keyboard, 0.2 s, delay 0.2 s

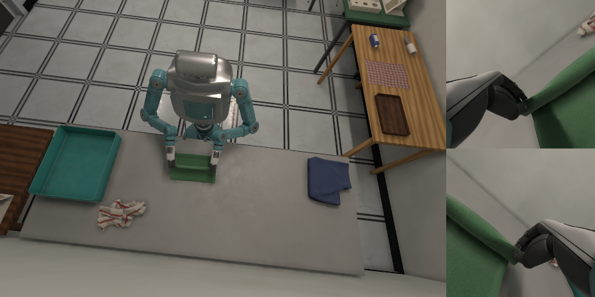R -241 1305 423, 3 93 -37, -6 -36 -93, 2, tips 16 41 122, 21 58 125, 4 58 125. L 9 1306 403, -10 93 -35, 4 36 93, 2, tips 16 -41 122, 21 -58 125, 4 -60 125. Base. Camera 2195, 6 92 38, 100 -6 0

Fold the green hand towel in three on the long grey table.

R> d1 f7 w9 k1 x2 L> d1 f8 w9 k1 q1 x2
